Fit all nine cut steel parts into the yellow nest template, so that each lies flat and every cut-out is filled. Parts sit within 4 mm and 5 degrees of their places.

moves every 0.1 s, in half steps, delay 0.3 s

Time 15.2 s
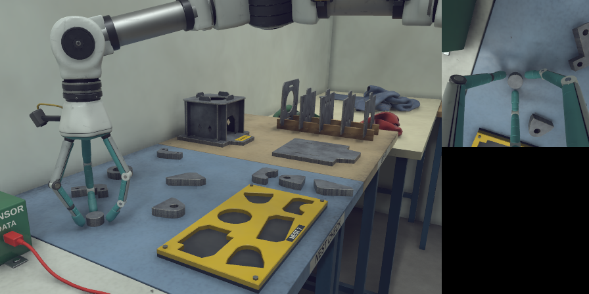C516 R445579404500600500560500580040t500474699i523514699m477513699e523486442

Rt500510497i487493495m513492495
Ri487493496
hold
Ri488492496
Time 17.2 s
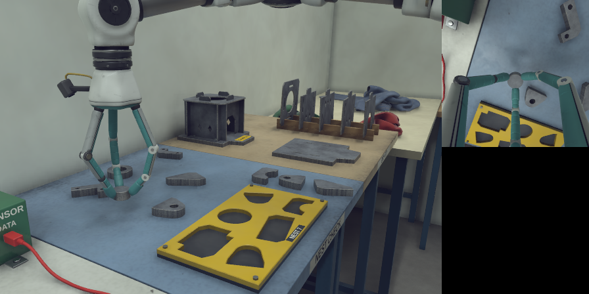C516 R463566404499600500560500580025t500480698i517509699m484509699e534475456

R656516498
R640520497
R618522498i487494496m512493496
R588526497
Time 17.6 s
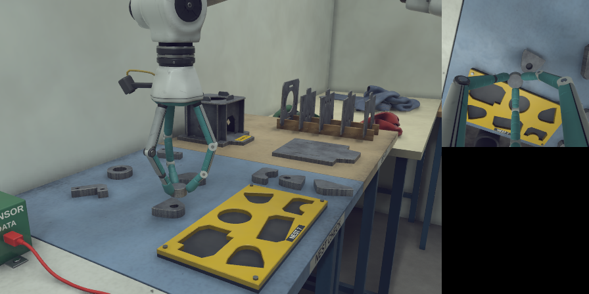C516 R488566405499600500560500580025t500480698i517509699m484509699e546469468

R560528497
R534520496
hold
hold
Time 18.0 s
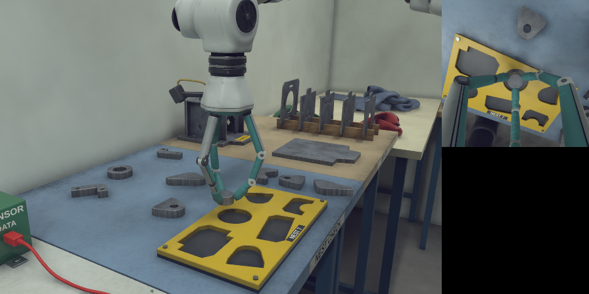C516 R504571405499600500560500580025t500481698i516510699m484509699e553470474

hold
hold
R500502496
R500506496
R500512498
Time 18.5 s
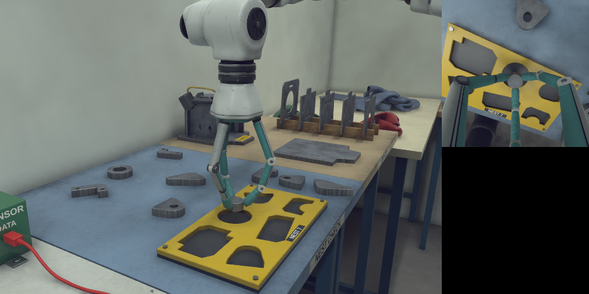C516 R506572405500600500560500580025t500481698i516510699m484509699e553471474

R500516498
R500518498
R502518498
R502514498e498504498
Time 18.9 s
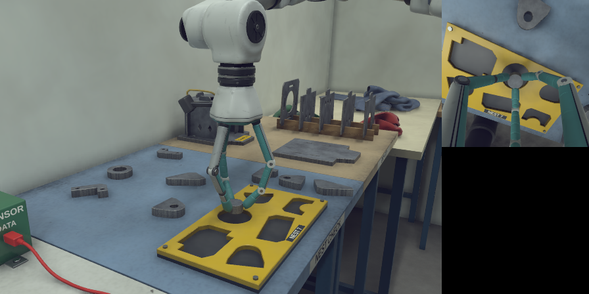C516 R506574405500600500560500580025t500481698i516510699m484509699e552472474

R502512498i488492496
hold
hold
hold
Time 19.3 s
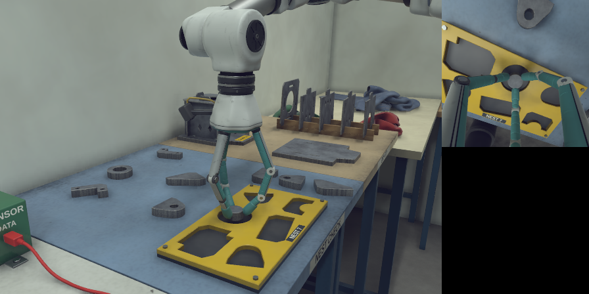C516 R506577405500600500560500580025t500481698i516510699m484509699e552473474

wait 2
Rt500496500i504502500m496502500
hold
Rt500496500i503502499m497502499
Ri503502500m497502500
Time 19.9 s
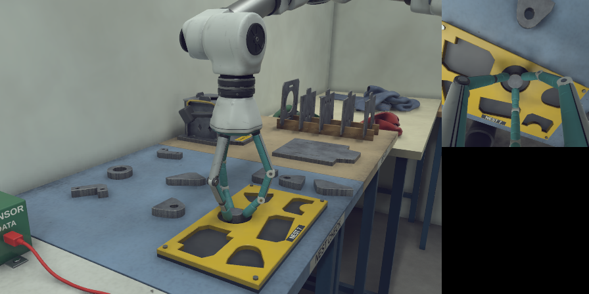C516 R506578405500600500560500580025t500480698i517510699m484509699e551473474

Rt500500501i501501501
Rt500500501
Rm500500501
hold
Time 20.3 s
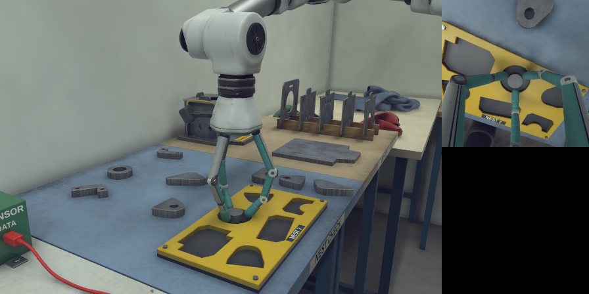C516 R506577405500600500560500580036t500476699i521512699m479512699e552473474

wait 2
R500488496t500494500i505503500m495503500
R498474498t500489500i510505500m490506500
R490462507t500487500i512507500m488507500
R477456519500498500500
R456456540500496500500t500496500
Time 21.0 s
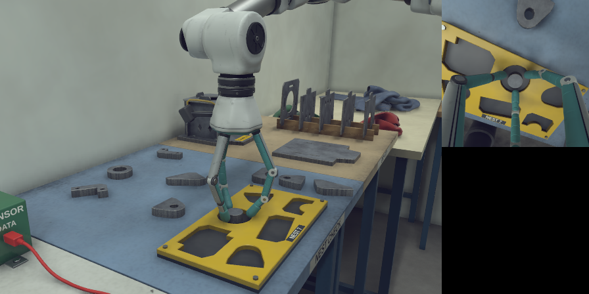C516 R506576405500600500560500580048t500469700i526515699m474515700e552472474

R437458557500494500500
R414462577500494500500
R398466589500492500500
R389470600500492500500e494504496
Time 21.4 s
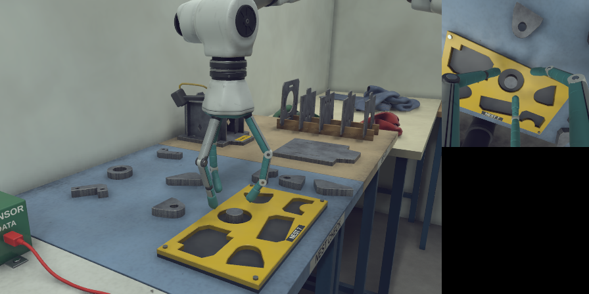C516 R500570410500600500558500581065t500461699i534520699m466520700e554470475

R385476604502492502500
R385484606502492502500
R385494604502490502500
R385504604502490502500
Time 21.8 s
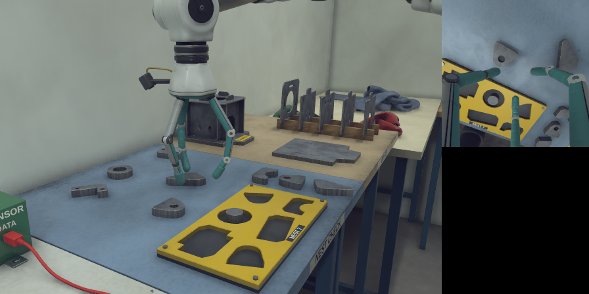C516 R485565423501600499555500583066t500461699i534520699m466520700e554471475

R385510604502490502500
R385514604502490502500
R387518602500492502500
R399520593502492502500
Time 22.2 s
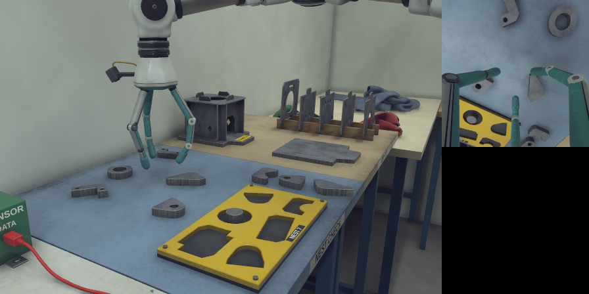C516 R464565443501600500550500586066t500461699i534520699m466520700e547476470

R414524579502494502500
R439526555
R460526536502496502500
R479520519
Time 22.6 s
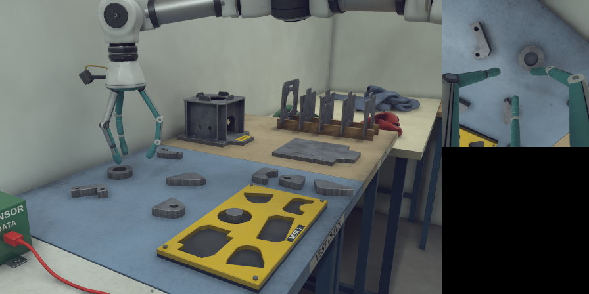C516 R446568459501600499546500589066t500461699i534520699m466520700e535485459

hold
R498502500502500502500
hold
hold
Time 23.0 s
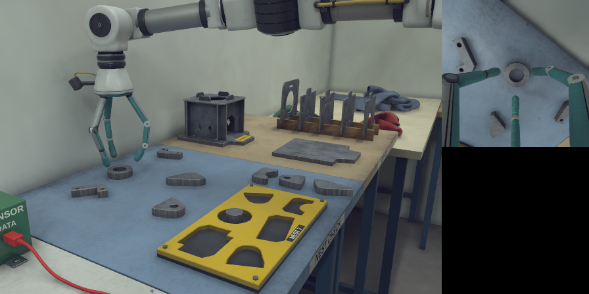C516 R441572464501600499545500589066t500461699i534520699m466520700e529490452

hold
hold
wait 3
R504504498
R506514498
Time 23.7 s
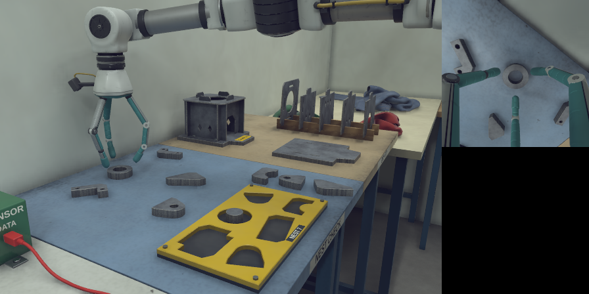C516 R441572464500600500545500589066t500461699i534520699m466520700e529490452

R506524498
R504530498
R502526498
R502522496
hold
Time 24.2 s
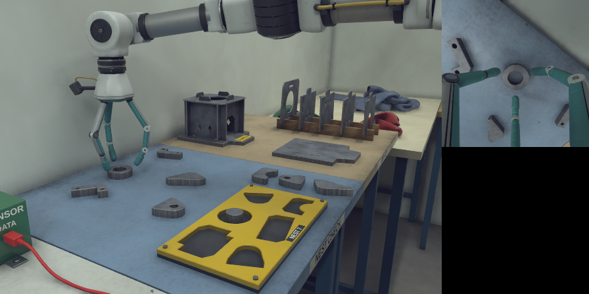C516 R441575464500600500545500589066t500461699i534520699m466520700e529491452

hold
hold
R504498496
hold
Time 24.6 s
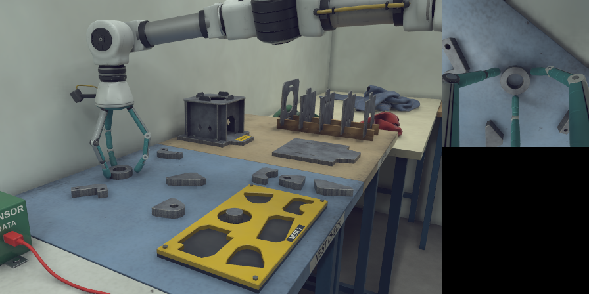C516 R441579464500600500545500589066t500461699i534520699m466520700e529493451

hold
Rt500505500i495497500m504497500
Ri492495500
Rt500505500i496497500m504497500
Rt500505500i500499500m505497500
Rt500501500i499499500m501500500
Rt500511497i485491496m514492496
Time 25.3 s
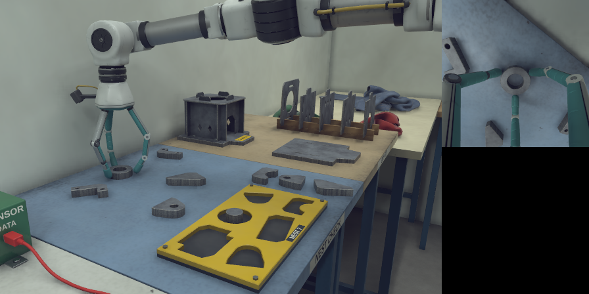C516 R441579464500600500545500589056t500465700i529517700m470517700e529494452

Rt500521494i471484491m526484491
Rt500528491i464480486m535480487
Rt500526492i465480487m534480487
Rt500525493i466479487
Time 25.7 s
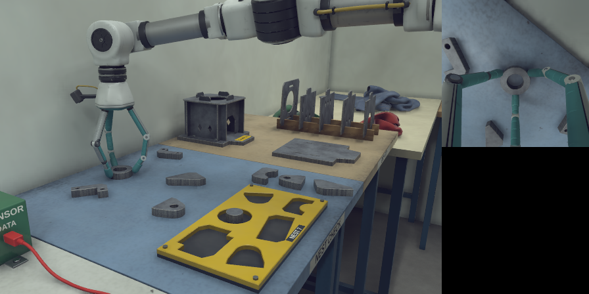C516 R441579464500600500545500589052t500468699i528516699m472516699e529494452

Rm533480488
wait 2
R502488498
R502480498
R502466496
R506458494
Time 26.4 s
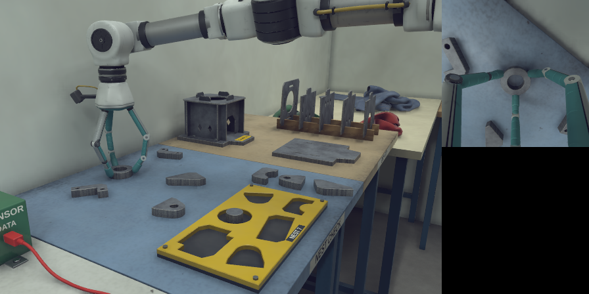C516 R441579464500600500545500589051t500469698i527517699m472517699e529494452

R515452487
R527452477
R548450457t500523494i466480488m533481488
R567454436e557442565
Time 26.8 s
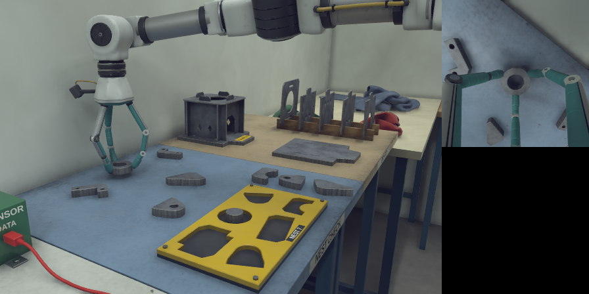C516 R441575464500600500545500589051t500469698i527517699m472517699e530490453

R588456417e568442571
R605464402e572446566
R615470394e569454559
R619476390
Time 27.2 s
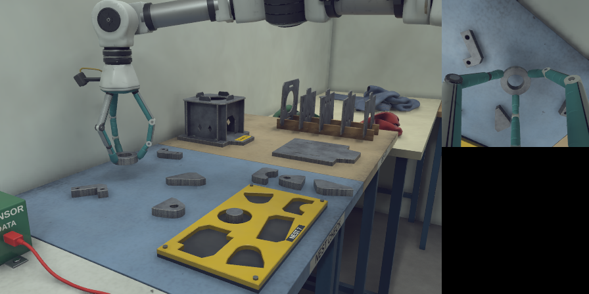C516 R448568457500600501545500589051t500469698i527517699m472517699e539481464

R620486388
R620498388
R620506388
R618512388e527484517
